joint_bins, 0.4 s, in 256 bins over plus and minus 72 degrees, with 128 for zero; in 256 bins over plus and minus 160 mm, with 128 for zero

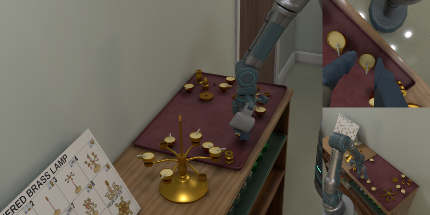R joints -1 22 130 0 27 -5, 432 10 891, 1 0 -100, -11 99 0, 51. Torso joints 165. Base. Camera 515 1593 1961, 11 -85 -51, -99 -9 -6

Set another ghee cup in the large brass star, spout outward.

129 130 129 128 125 127 143 128 128 128 128
